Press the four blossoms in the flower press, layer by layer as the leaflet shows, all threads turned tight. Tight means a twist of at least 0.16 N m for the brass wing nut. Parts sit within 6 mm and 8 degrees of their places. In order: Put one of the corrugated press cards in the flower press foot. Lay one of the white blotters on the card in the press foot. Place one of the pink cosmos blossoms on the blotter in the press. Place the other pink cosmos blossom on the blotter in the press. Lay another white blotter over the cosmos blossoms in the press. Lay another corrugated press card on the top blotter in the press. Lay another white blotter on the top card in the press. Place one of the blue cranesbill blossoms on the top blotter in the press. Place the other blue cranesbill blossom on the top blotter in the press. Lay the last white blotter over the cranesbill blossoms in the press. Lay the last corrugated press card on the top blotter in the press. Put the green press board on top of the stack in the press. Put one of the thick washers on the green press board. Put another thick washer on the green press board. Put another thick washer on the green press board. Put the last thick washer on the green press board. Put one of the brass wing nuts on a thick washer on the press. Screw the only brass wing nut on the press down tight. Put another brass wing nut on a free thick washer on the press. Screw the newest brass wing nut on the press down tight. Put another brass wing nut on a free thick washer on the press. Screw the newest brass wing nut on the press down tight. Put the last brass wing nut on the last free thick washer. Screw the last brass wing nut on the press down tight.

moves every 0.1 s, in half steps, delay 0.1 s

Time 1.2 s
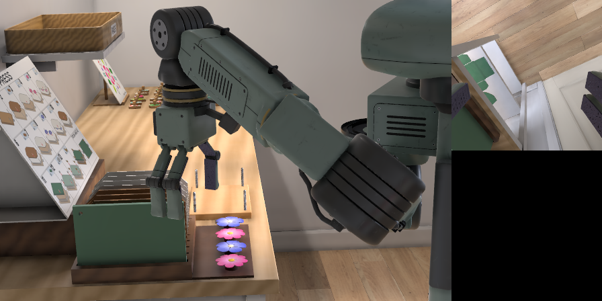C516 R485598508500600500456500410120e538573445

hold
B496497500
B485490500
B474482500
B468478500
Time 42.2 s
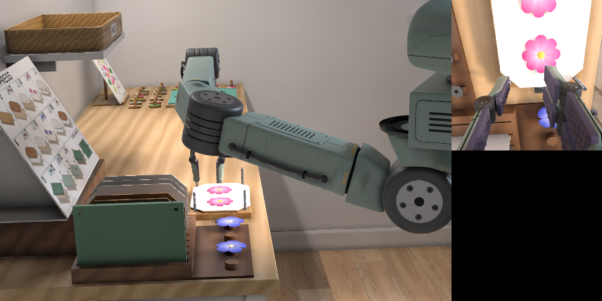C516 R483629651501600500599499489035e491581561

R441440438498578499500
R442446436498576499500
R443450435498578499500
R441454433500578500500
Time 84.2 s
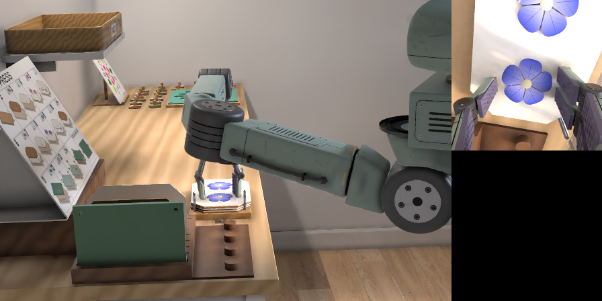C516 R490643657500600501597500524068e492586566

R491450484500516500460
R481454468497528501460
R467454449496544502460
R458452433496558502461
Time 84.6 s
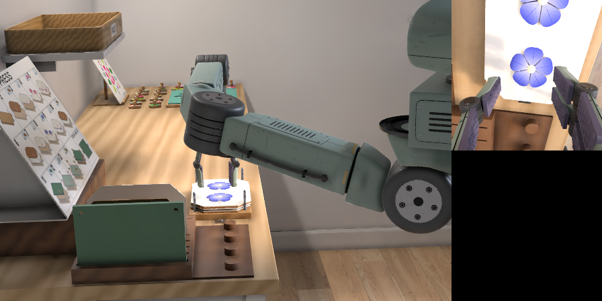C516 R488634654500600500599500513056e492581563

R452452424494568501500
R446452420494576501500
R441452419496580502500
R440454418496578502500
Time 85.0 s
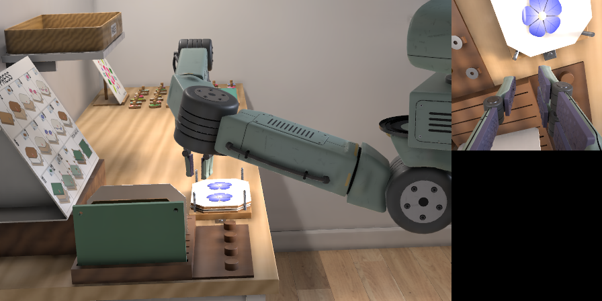C516 R477622636497600498591502458018e488577547

R438456417496580502500
R439458420497578501500
R440462421497574498500
R441466423498572496500
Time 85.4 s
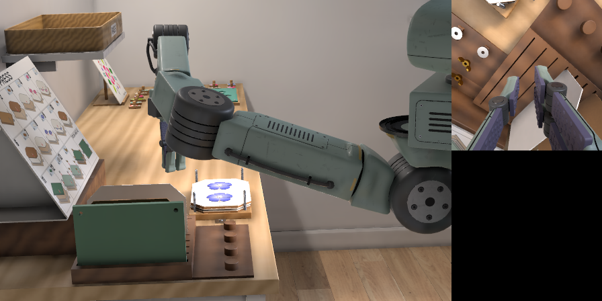C516 R464613619495600499554502416017e487575533

R448474431499564494500e503488456
R456480441500552493500e506484463
R467490453499540494500
R478504468499530497500
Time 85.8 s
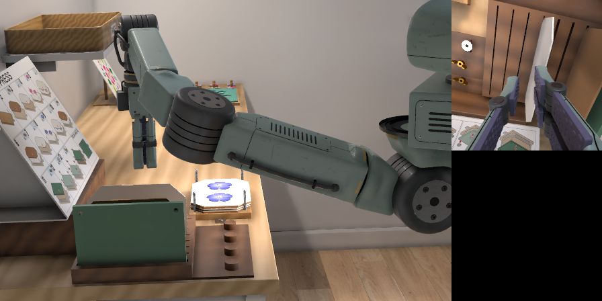C516 R454608606499600500517500402017e488573526

R487516484499518497500
R495522494
R498516499
hold
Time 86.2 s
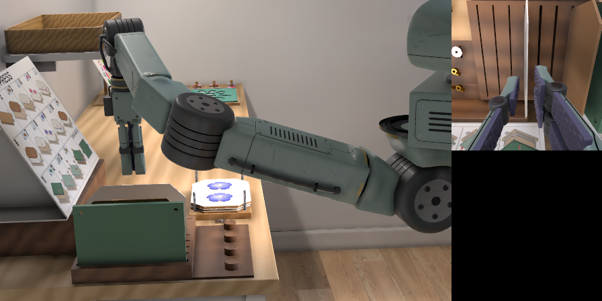C516 R451610601501600500503500400017e487575523

hold
R500512500
R500526500
R500536500
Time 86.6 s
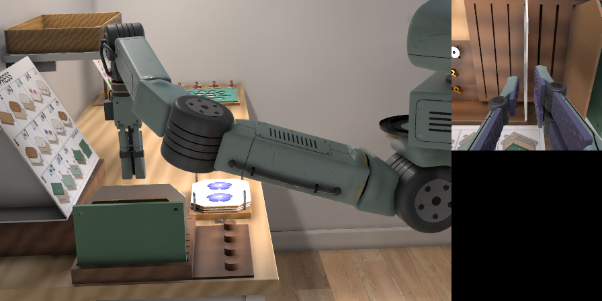C516 R451613601501600500503500400017e487576523

R500536500
R500530500
R500522500
R500510500
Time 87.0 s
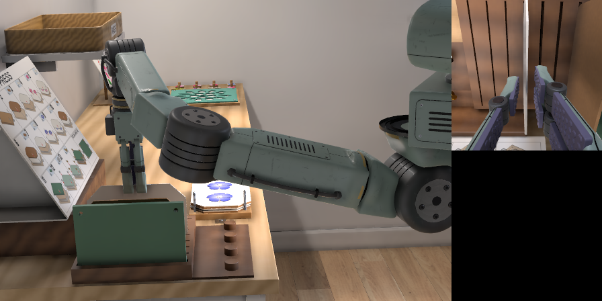C516 R451620601501600500503499400017e486580521

hold
hold
R500500500499500502482
hold
hold
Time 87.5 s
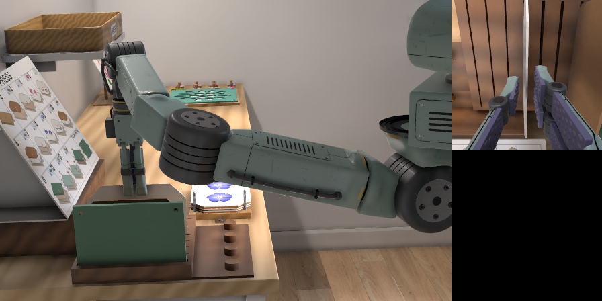C516 R451620601500600499503499400017e486580521

hold
hold
hold
R501500498500500500500
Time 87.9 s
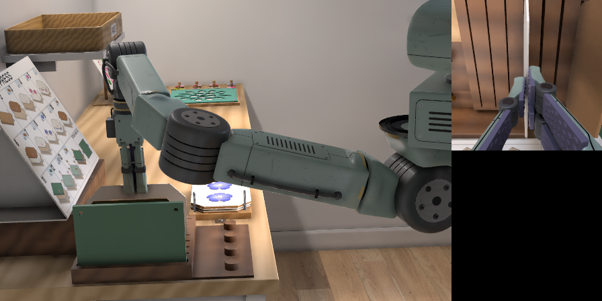C516 R451620601500600499503499400001e486580521

hold
hold
hold
R498478499
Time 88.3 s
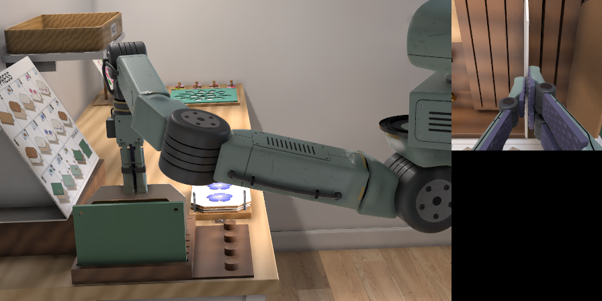C516 R451620601500600500503500400001e486580521

R500454500
R506440509502496504500
R513442521508490510500
R525458539516482518500
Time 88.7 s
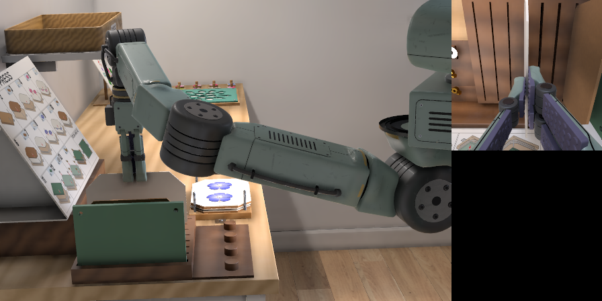C516 R452611602498600501505501400001e488575522

R535478555525476527500
R542486567530470535500
R545486572531466536500
R547490573532466534500e501498506
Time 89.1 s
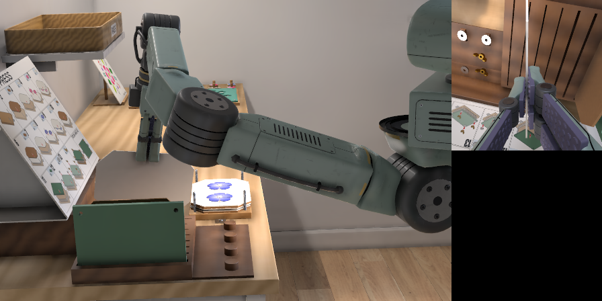C516 R459606614475596516521521405001e490570519

R549494574534464532500e493512524
R550504575534460528500e494504544
R552512576533458522500e501488563
R555522579532454517500e504488583
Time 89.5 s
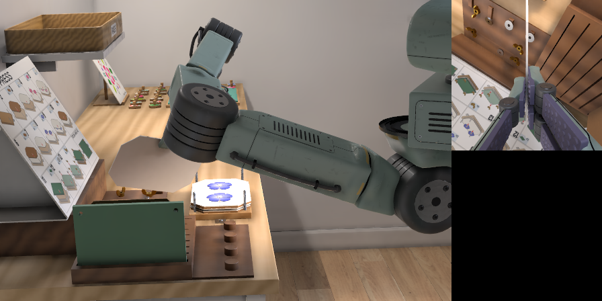C516 R468605628451584526536546419001e489571524

R556530577533452513500e507496599
R558534575533454513500e512502610
R563536574533454515500e522506624
R568536571530454520500e534512635
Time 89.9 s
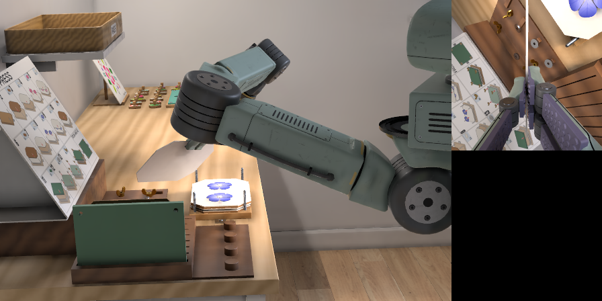C516 R482612647432569524553569451001e492570551

R572538568529454525500e554510648
R570534560524458529500e567512643
R569528554521460529500e574524633
R561526546518466524500e576520609
